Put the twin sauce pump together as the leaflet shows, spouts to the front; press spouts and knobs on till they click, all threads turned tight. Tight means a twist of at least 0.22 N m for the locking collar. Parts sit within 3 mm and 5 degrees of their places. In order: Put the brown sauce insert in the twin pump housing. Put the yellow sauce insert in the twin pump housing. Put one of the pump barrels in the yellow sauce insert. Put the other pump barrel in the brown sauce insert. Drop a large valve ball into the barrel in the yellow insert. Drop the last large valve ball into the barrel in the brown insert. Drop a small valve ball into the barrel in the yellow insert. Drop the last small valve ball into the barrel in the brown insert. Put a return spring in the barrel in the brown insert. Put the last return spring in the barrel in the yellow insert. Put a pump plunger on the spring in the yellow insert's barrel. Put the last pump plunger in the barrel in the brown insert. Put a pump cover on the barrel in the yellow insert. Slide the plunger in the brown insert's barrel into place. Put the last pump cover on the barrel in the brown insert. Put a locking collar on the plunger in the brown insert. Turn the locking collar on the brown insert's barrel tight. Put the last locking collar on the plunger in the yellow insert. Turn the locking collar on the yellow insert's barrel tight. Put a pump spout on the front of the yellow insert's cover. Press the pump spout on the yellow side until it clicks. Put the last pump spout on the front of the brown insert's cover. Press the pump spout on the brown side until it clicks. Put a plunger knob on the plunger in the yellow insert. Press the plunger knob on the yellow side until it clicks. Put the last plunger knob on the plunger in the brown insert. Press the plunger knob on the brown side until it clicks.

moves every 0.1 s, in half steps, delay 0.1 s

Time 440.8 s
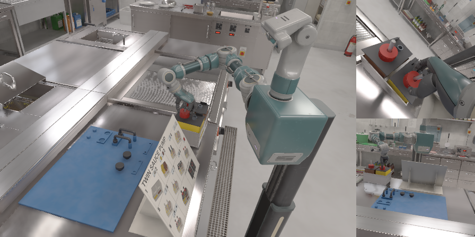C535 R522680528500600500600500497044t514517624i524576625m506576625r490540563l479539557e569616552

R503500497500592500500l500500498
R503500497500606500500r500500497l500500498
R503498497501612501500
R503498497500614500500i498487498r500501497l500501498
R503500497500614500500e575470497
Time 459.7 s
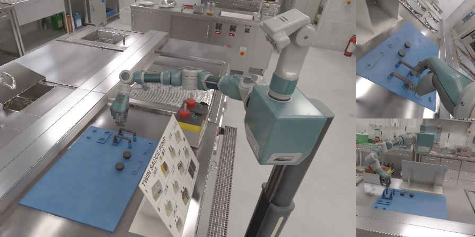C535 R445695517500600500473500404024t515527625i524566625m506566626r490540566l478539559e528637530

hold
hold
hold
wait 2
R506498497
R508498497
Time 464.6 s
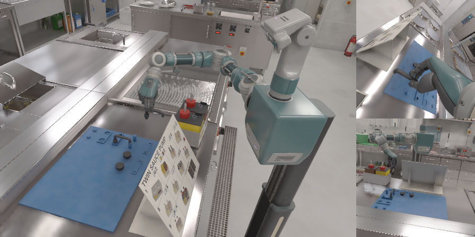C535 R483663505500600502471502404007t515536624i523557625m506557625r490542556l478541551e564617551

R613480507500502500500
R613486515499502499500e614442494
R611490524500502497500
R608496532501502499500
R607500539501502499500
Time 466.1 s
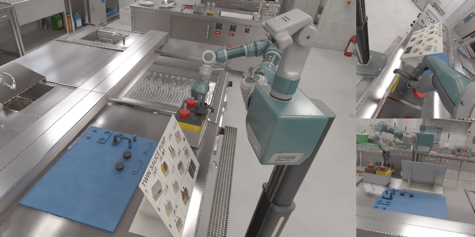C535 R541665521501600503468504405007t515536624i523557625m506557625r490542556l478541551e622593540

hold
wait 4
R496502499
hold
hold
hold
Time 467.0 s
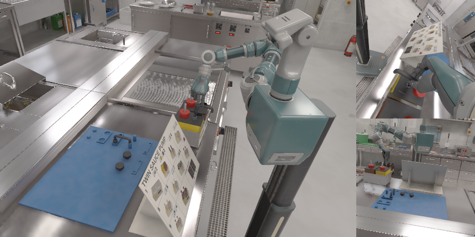C535 R541665522501600503468504405007t515535624i523557625m506557625r490542556l478541551e621593540

R497506494501498501500
R496514493503496503500
R497518494503496503500
R499516496
R500514497
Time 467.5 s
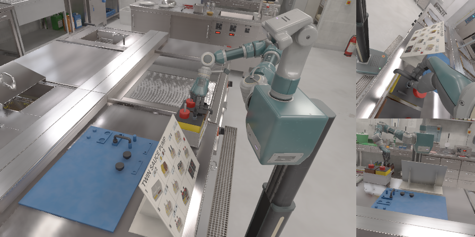C535 R540668521500600505470505405007t515536624i523557625m506557625r490542556l478541551e620594541

R500512497
R500512497
R500510497
R500508497
hold
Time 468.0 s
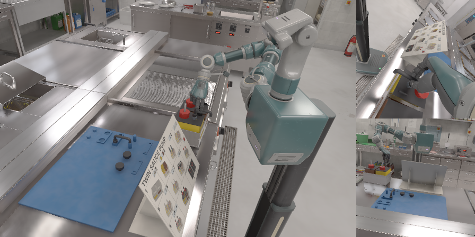C535 R540671521500600505470504405007t515535624i523557625m506557625r490542556l478541551e620594542

R499502499
hold
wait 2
Rt501509497i499495498m500495498
Rt501500500i500499500m500499500
Rt500499500i500501500m500501500
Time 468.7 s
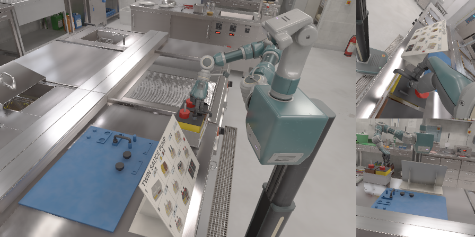C535 R540671521500600505470505405008t515535624i523557625m506558625r490542556l478541551e619594542

Rt500499500i500502500m500502500
Rt500499500i500502500m500503500
R500500497t500498500i500503500m500503500
Rt500496500i500505500m500505500r500500503l500499501
Rr500499504l501498505
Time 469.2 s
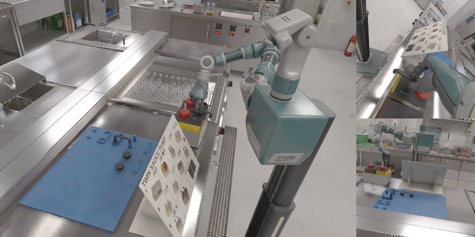C535 R540671521499600505470505405014t515532625i523561625m506561626r490542556l478541551e619594542

Rr500497504l500499504
Rr500499505l500499503
R497502500r500499505l500500502
R493508502
R487514504497500500500l501500502
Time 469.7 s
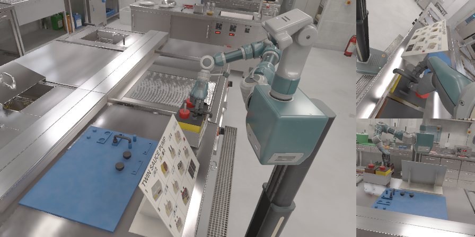C535 R540672521499600505470505405021t515529624i523564625m506565626r490540564l478540556e619594542

R486518506496502499500r500500502
R486516506496502499500l500500502
R487516504497500500500
R489512503497500500500
R490510502497500500500
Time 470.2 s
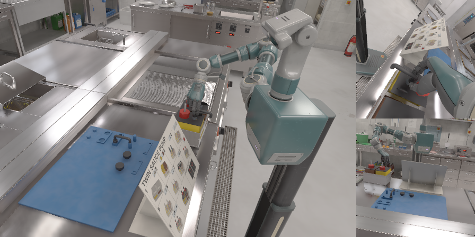C535 R537676523500600502469502405021t515529624i523564625m506565626r490540566l478540559e615596544

R494506500
hold
hold
Rt500503500i500497500m500496500
Rt500505500i500495500m500494500
Rt500505500m500494500
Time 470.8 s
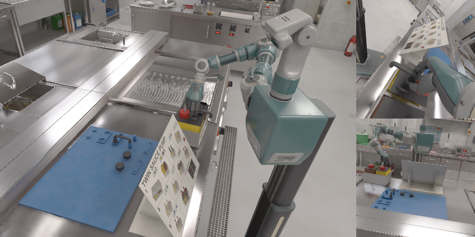C535 R536677524500600501469501405020t515529625i523564625m506564626r490540566l478540559e613597545

Rt500505500i500495500m500499499
Rt500505500i500495500m500500499
Rt499500500i500495500
Rt500503499i500498499m500496499
Rt501508497i499497498m499493498r500501498l501500499
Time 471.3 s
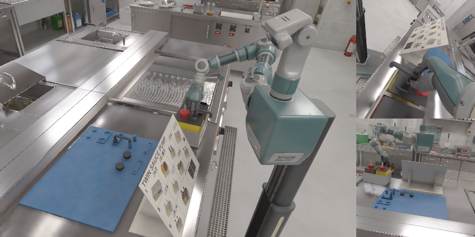C535 R535677524500600501469501405010t515535625i524558626m507563626r490540566l478540559e614597545

Rt501511496i499496498m499493497r500500497l501500497
Rr500500497
Ri499495498m500492497r500500497
Ri499494498r500500497l500500498
Rr500500497l500501498
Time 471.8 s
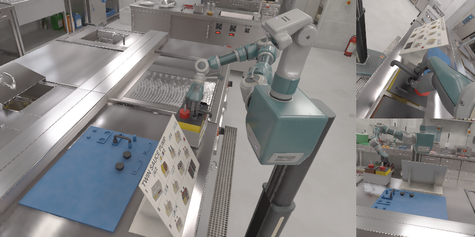C535 R535677524500600500469500405008t515536624i524558625m506562626r490540563l479540556e614597545

Rt501510497r500500497l500501498
Rr500500497l500501498
Rm500491496l500501498
R500500497t502511497r500501498l500501498
R501500496500498500500i499494498l500501498
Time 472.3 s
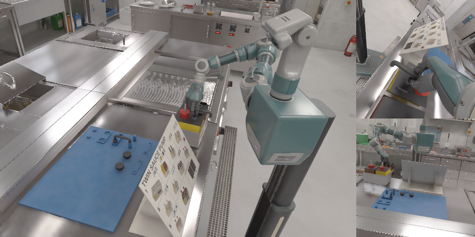C535 R535677524500600500469500405008t515536624i524557625m506562626r490540559l478541553e614597545

R501504496r500501499
R501506496r499501499
R503514497t501513496i498493498m499490496
R503524497r499501499
R501530499r500501499
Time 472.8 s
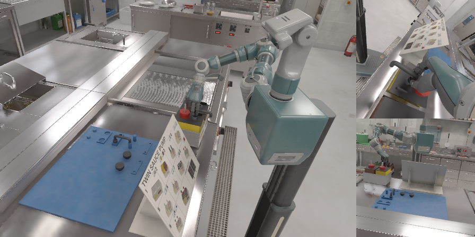C535 R536678523500600500470500405008t515536624i524557625m506562626r490542557l478542551e613598546

R501534499m500492497r500502499
R500534500
hold
R500522500
R500510500
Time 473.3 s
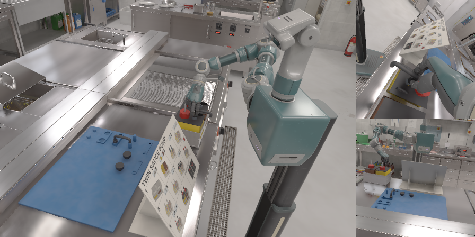C535 R536678523499600500470500405008t514535624i523556625m506561626r490543556l478542551e613598546

R500504500
R500500497
R500498497
Rm500491496
R501498496i499493497
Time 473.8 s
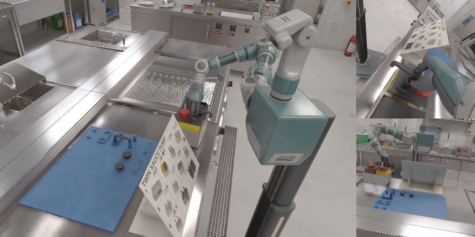C535 R536678523500600500470500405008t515536624i523557626m506562626r490543556l478542551e613598546

Rm500490496
hold
R500498497
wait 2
Rt501507498i499497499m500495498
Rt499500500i499500500m500499500
Rt500499500i500501500m500501500
Rt500498500i500502500m500502500
Rt500498500i500502500m500503500
Rt500497500i500503500m500504500
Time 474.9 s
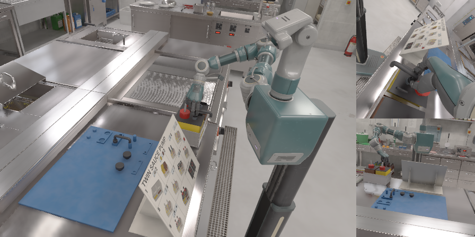C535 R536677523500600500470500405012t515534625i524558625m507563627r490543556l478542551e613598545

Rt500495500i500506500m500503499r500498503l501498502
Rm500501499r500499503l500499502
Rm500499499r500498506l500498505
Rl500499503
Rl501498504
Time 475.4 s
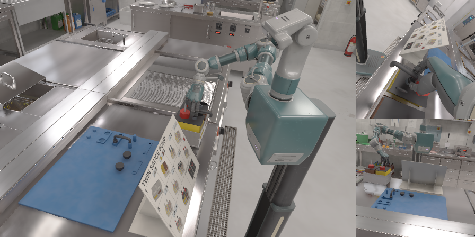C535 R536677523500600500470500405021t515529624i524565625m507565625r490541561l478540555e613598545

Rr500500502l501499503
Rr500500502
Rr500500502l500500502
Rr500500502
R500488497
R500466497
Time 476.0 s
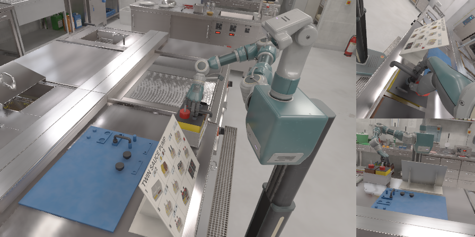C535 R536677523500600500470500405021t515529624i524565625m507565625r490541565l478539559e613598545

R489444500t500498500i500502500m500501500r500499501
R470428508
R442436514t500499500
R411458520
R391480520
